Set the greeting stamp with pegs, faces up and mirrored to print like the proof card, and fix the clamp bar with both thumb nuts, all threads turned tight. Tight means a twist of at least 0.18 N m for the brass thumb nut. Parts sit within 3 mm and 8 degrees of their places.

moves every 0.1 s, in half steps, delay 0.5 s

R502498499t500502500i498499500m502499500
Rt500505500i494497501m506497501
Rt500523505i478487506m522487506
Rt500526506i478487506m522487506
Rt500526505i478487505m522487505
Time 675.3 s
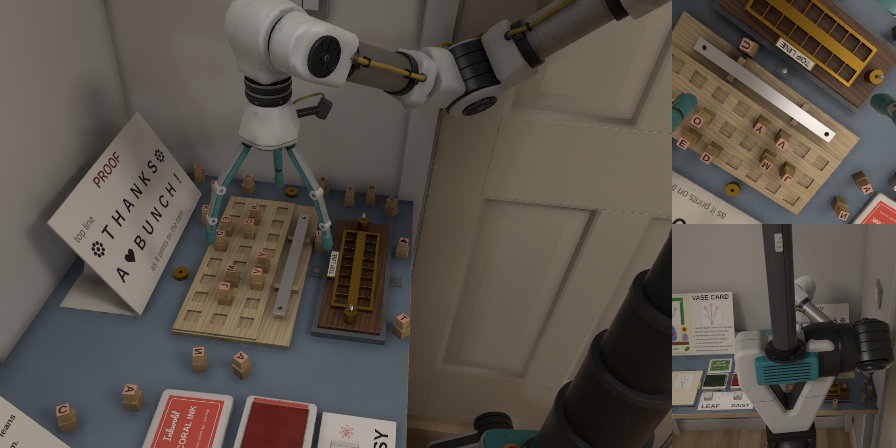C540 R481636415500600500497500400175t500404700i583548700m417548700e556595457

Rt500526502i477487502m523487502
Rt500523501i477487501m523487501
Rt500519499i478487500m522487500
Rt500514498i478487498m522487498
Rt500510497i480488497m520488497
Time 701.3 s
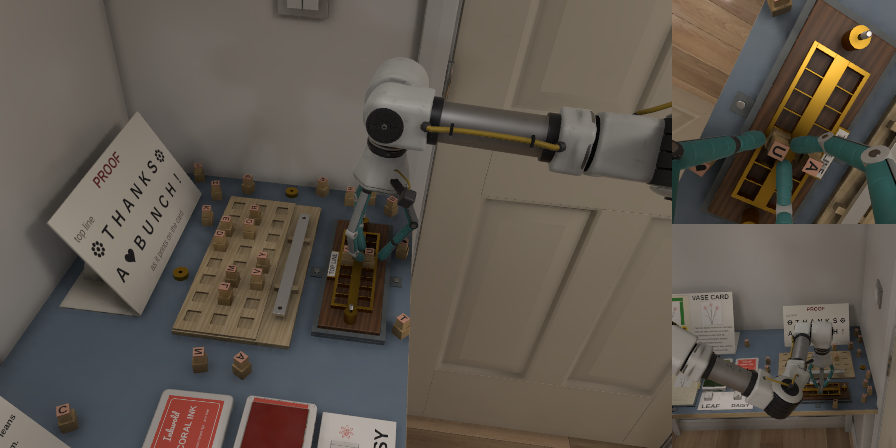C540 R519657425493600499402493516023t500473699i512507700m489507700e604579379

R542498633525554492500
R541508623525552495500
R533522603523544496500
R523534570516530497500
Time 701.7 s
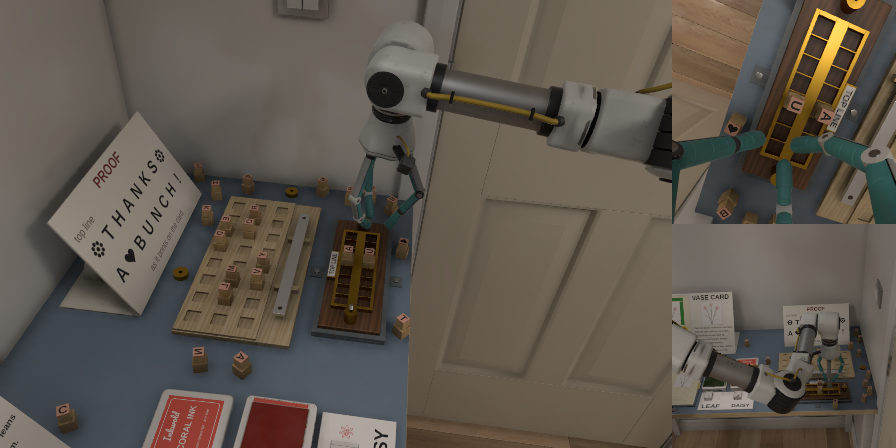C540 R522649437497600505405495532023t500473699i512507700m489507700e602576381

R511540535
R505530509506504500500
hold
R502500496503500500500
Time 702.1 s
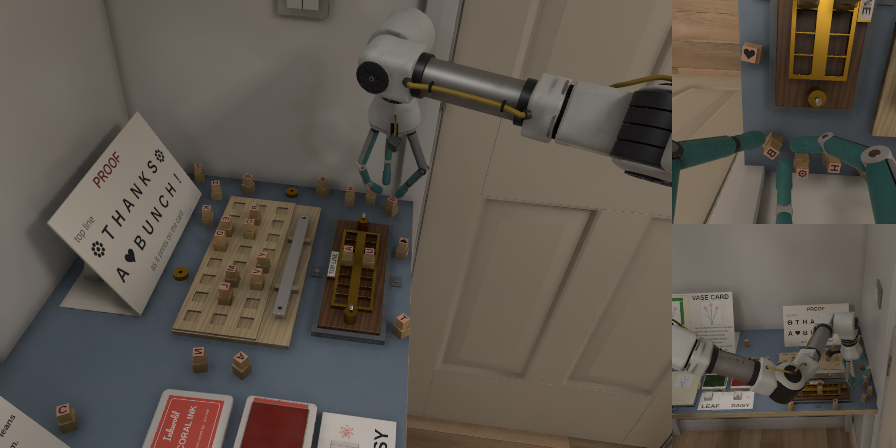C540 R530650461504598518420493560023t500473699i512507700m489507700e593576383

hold
hold
R500512494
R499526493
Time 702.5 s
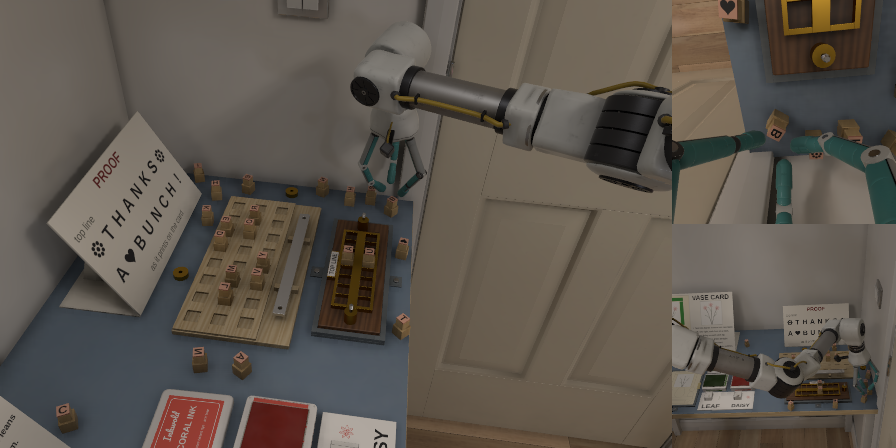C540 R532657468507597522426490567023t500473699i512507700m489507700e587578382

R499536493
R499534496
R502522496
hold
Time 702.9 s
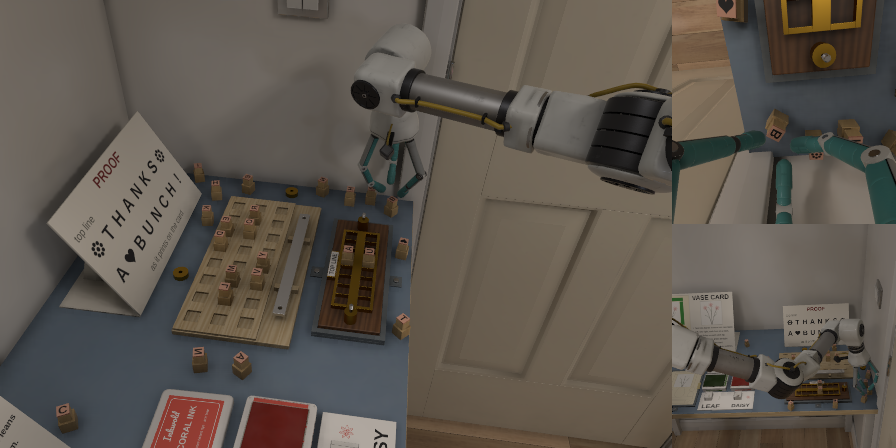C540 R532657469507597522426490567023t500473699i512507700m489507700e587578382

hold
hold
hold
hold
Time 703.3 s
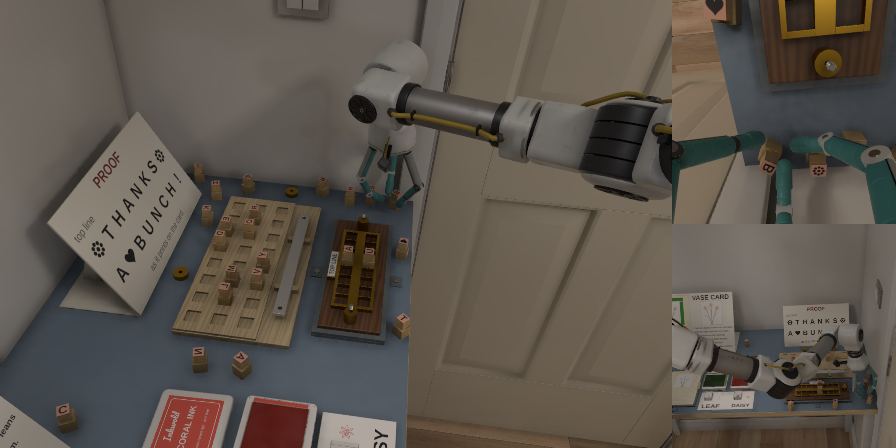C540 R532663468507597522426490567023t500473699i512507700m489507700e585579381

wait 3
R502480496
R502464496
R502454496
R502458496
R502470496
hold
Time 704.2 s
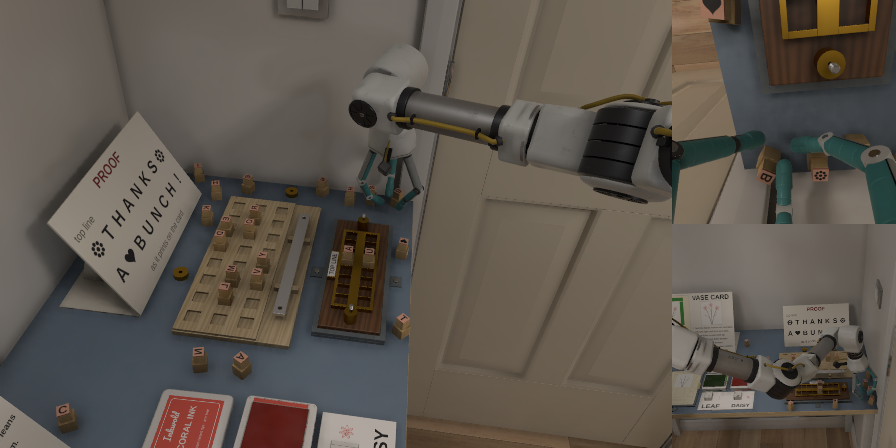C540 R532664468507597522426490567023t500473699i512507700m489507700e585580380

hold
hold
hold
R503496497500498500500
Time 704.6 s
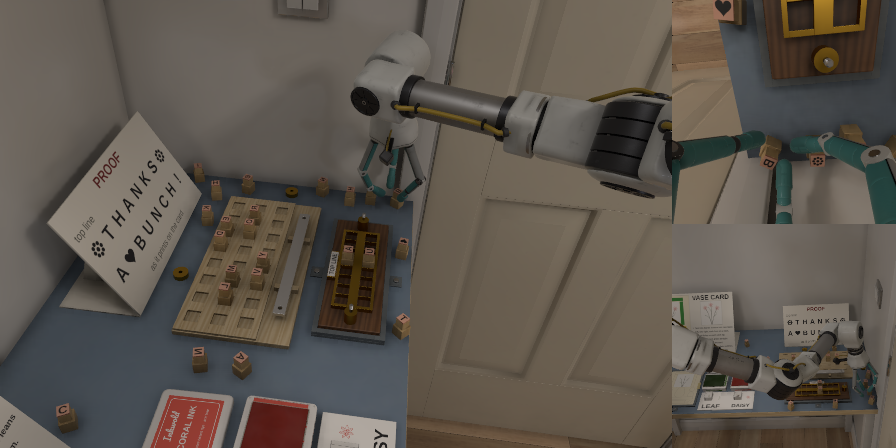C540 R532657468507597523426490566023t500473699i512507700m489507700e587578381

hold
hold
hold
R503486495500482494500
R505478493501462489500
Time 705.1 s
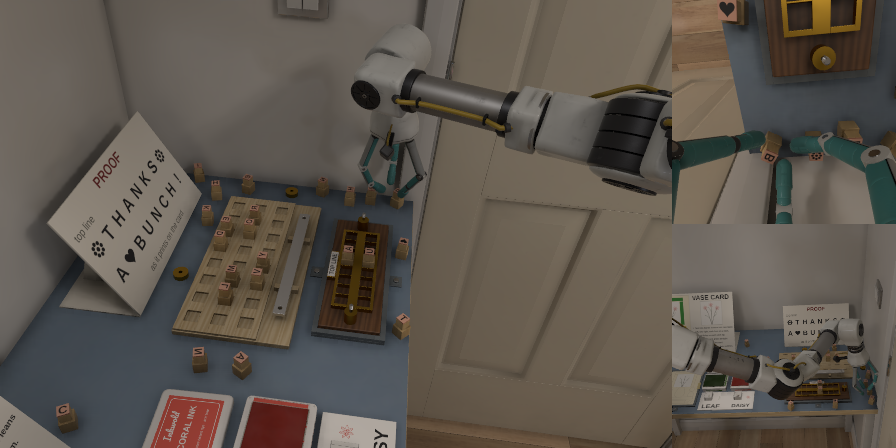C540 R532656468507597522426490567023t500473699i512507700m489507700e587578382

R509476489499432480500
R511484485495410473500e522472513
R513492484494396468500
R511496485493392467500
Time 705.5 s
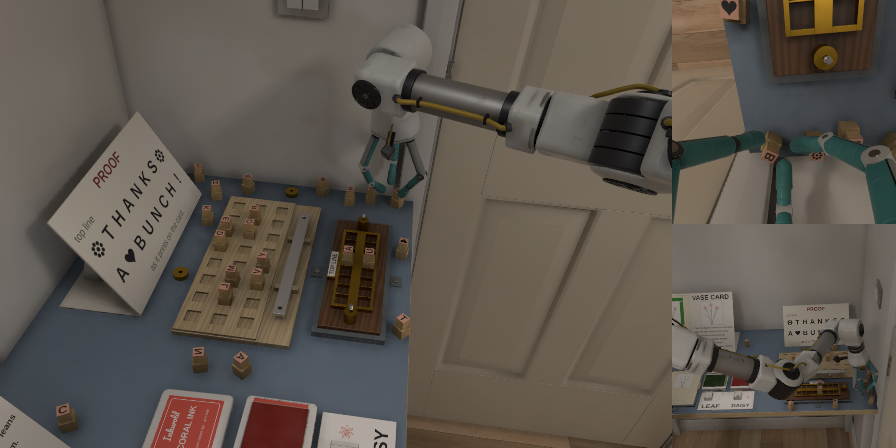C540 R532656468507597523424491564023t500473699i512507700m489507700e588578382

R513496484492390465500
R513496484490390464500
R513496484490390461500
R513496484490392461500
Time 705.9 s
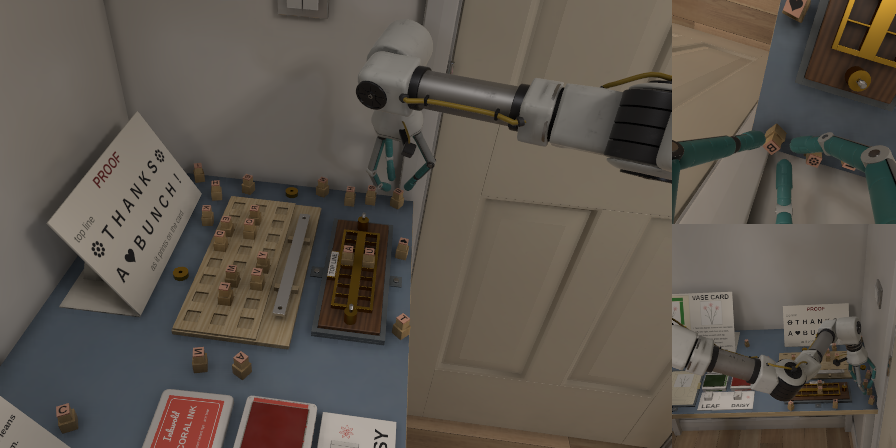C540 R534653467510596525402505521023t500473699i512507700m489507700e593573384

R511498482488392461500
R513498484486394459500
R511498485485394460500
R512496487484394459500
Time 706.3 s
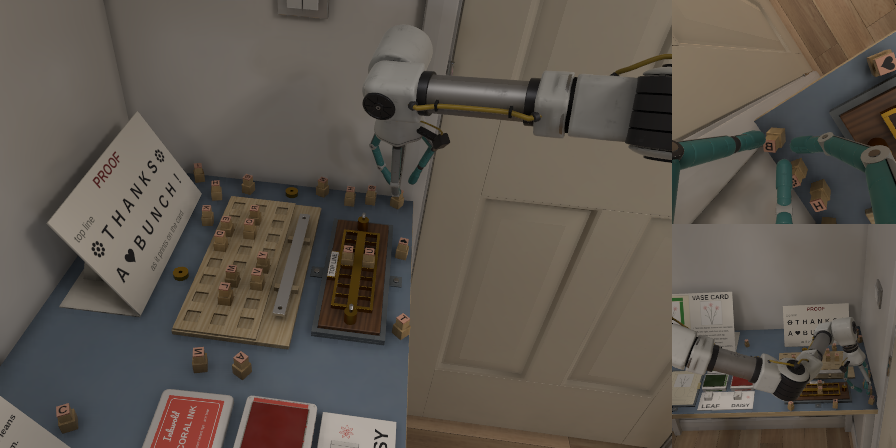C540 R536653465513595528414525456023t500473699i512507700m489507700e597569385

R512496487482394457500
R511498488484394456500
R509496495484394456500
R508496504481398456500
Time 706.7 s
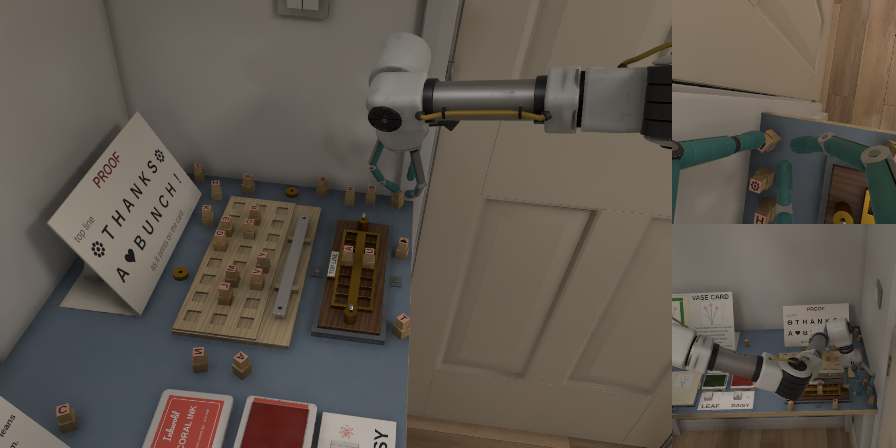C540 R538653463517594531459535416023t500473699i512507700m489507700e599567386

R501498523482410460500
R494500542484426466500
R489510549490454479500
R491516542497478490500
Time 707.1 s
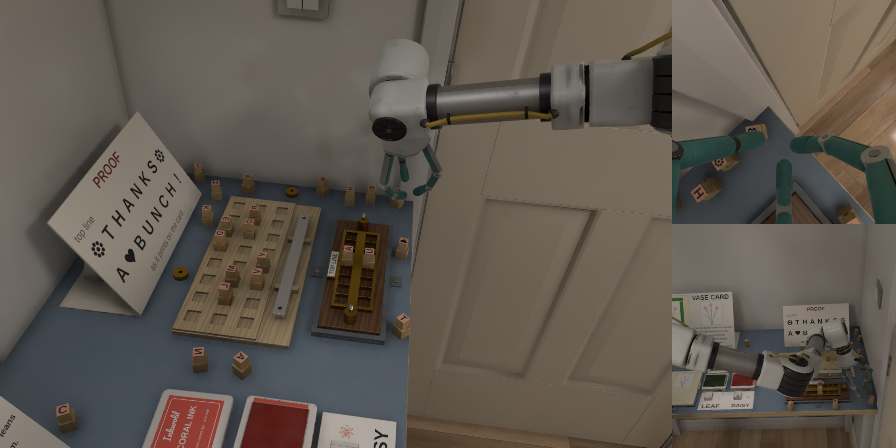C540 R540653462521592534535525410023t500473699i512507700m489507700e600563388

R495514525
R498506510
hold
hold
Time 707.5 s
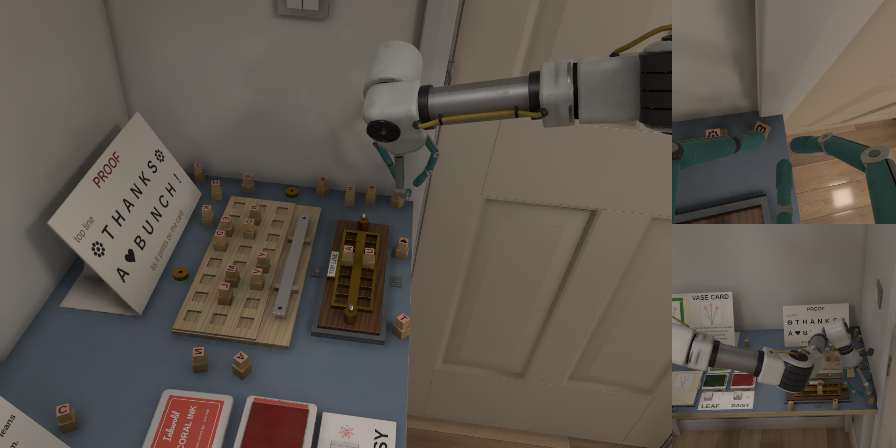C540 R540654467524591535574507433023t500473699i512507700m489507700e596562388

hold
R502512496501500502500
R502528496
R502542496
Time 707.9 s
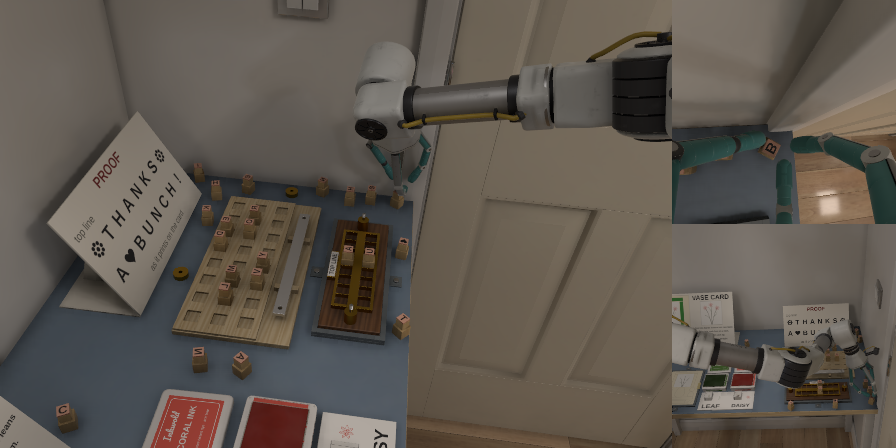C540 R539656472524590536578504437023t500473699i512507700m489507700e590565388

R500540497
R500526497
hold
hold
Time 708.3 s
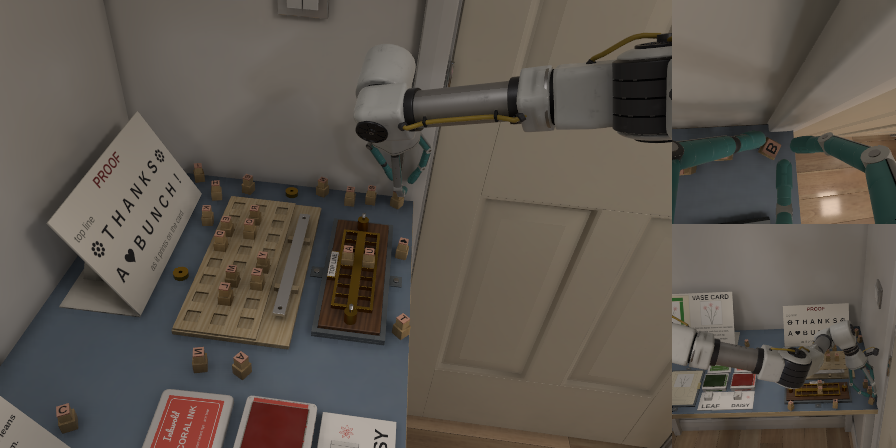C540 R539659471524590536578505437023t500473699i512507700m489507700e590566388

hold
Rt500509500i494497500m506496500
hold
Rm505497500
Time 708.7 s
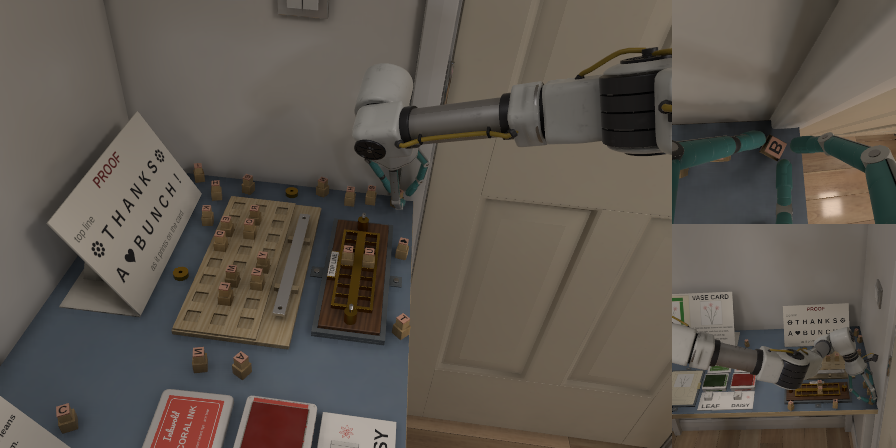C540 R539664472524590536578505437023t500473699i512507700m489507700e587568386

Rt500505500i496497499m503497499
Rt500507499i496495498m504496498
Rt500510498i495494497m505494497
Rt500512497i495493497m506492497
Rt500513496i495492496m507491496
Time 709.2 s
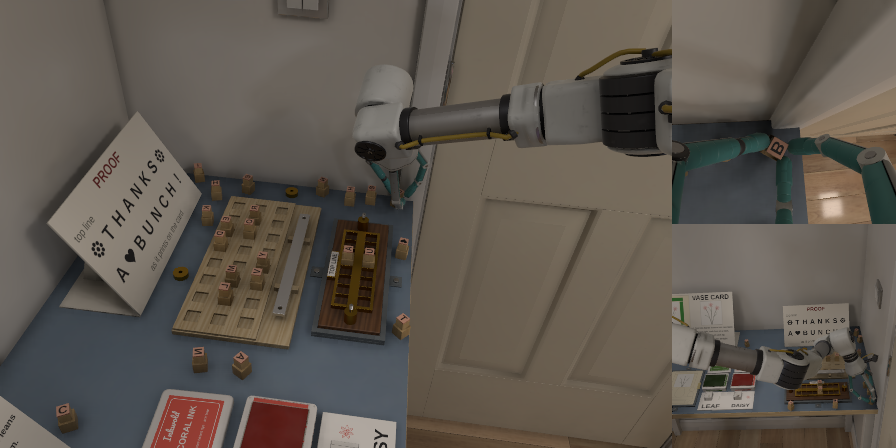C540 R539664472523590536578505437013t500479700i507505700m493505700e587568386

Rt500515495i495491496m507489496
hold
hold
R502474496
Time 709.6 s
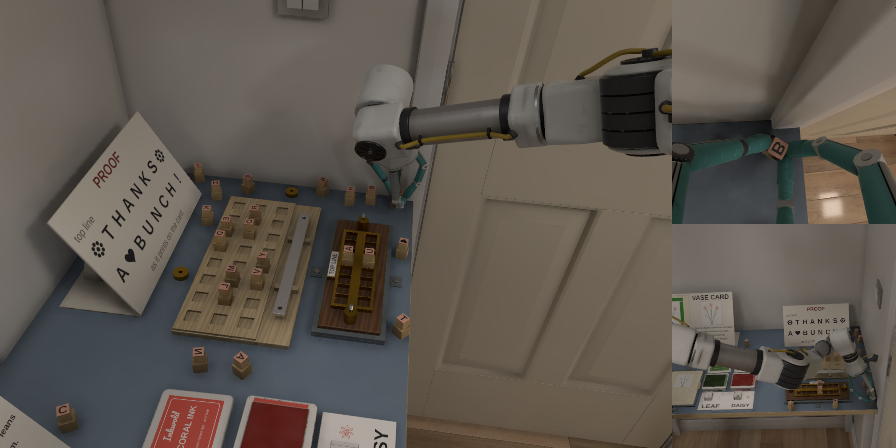C540 R539664472523590536578505437010t500480700i506504700m494505700e587568386

R502450496
R500416497
R497400490
R485402463500506503500
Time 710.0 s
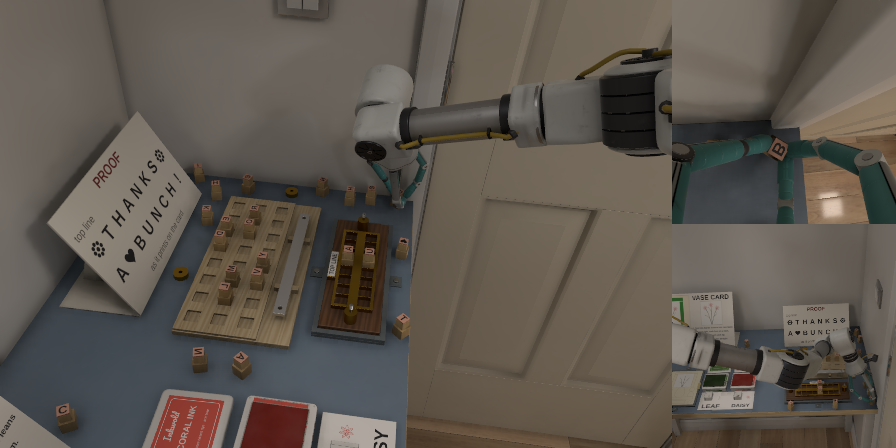C540 R539664471523590536578505437010t500481700i505504699m494505700e587568386

R471422435499516508500
R465452422493542522500
R468474428489572536500e505490503
R475490440482594541500e497500500
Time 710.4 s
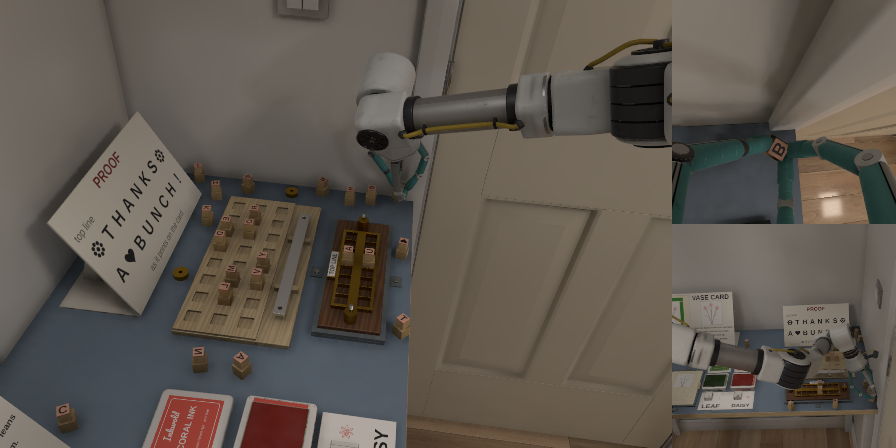C540 R539658471523590536578505437010t500481700i505504699m494505700e590565388

R479494450480604541500e494502500
R481496456476606536500
R482494460473608530500
R485496463470608523500
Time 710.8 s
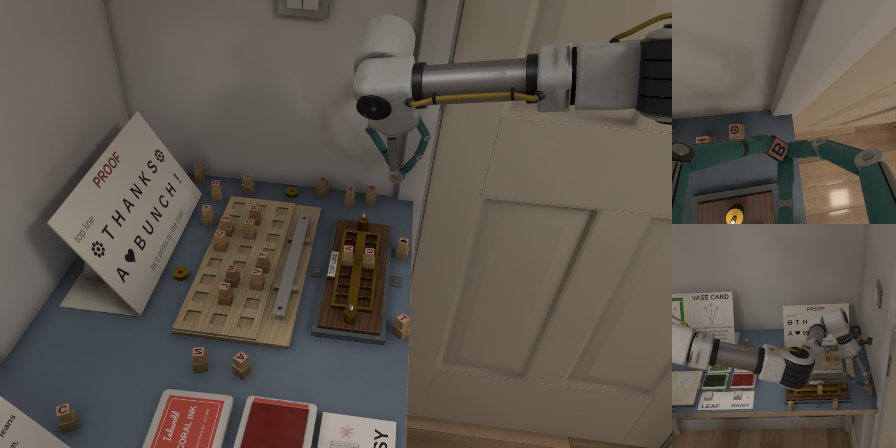C540 R534643461521593532567510426010t500481700i505504699m494505700e596560389

R486496465466608518500
R486498465462608511500
R486498465460608505500
R486498462456606498500
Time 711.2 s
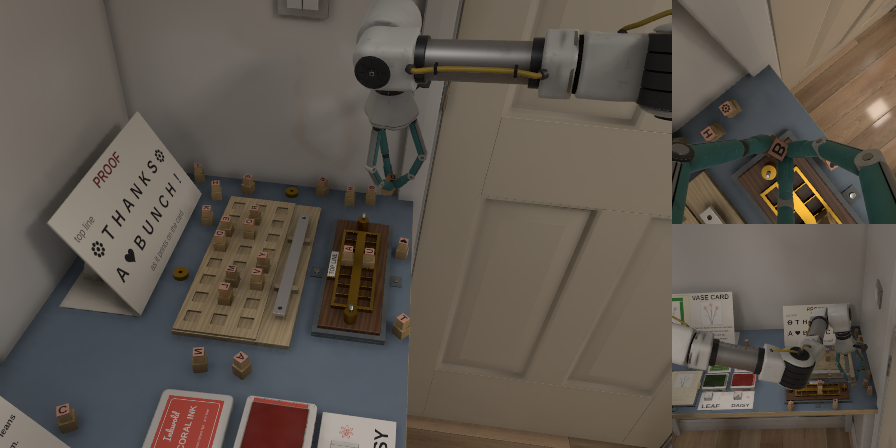C540 R530643452512598513516511402010t500481700i505504699m494505700e596560389

R486500462454604492500
R486506465451602486500
R486516465450596482500
R488534468455580481500
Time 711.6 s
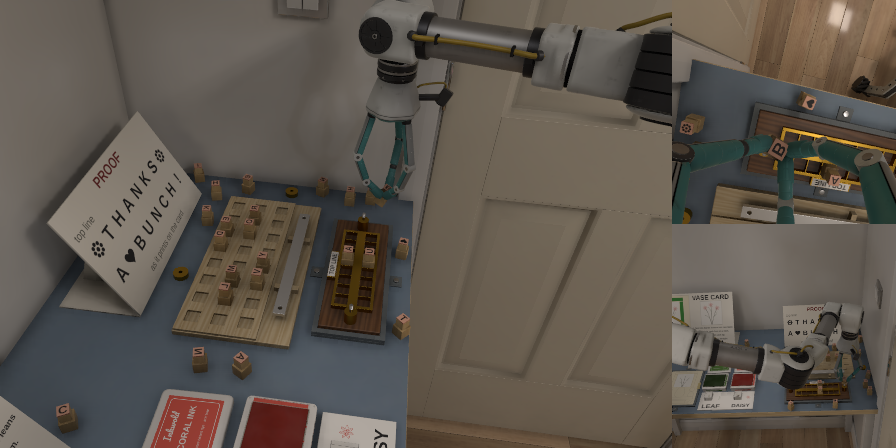C540 R526643445499599489452490413010t500481700i505504699m494505700e594561389

R492550472465560483500
R494556481480534488500
R501552489492516494500
R507536496
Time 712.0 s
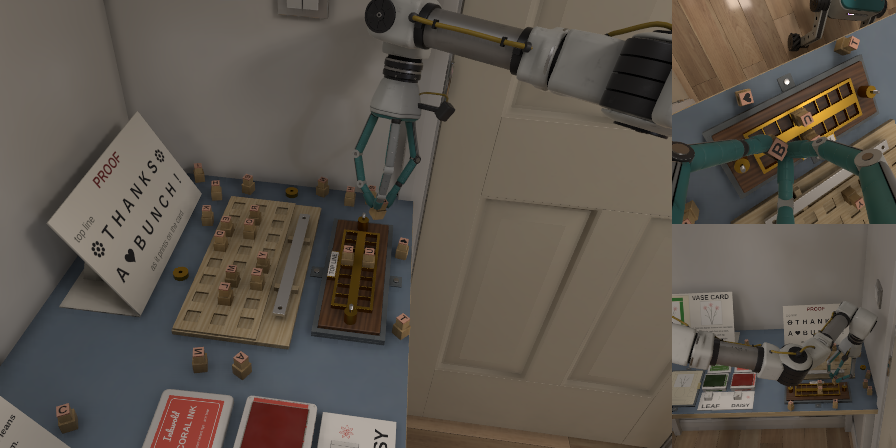C540 R523644438488593466410475464010t500481700i505504699m494505700e588564388

R508516501
hold
hold
hold
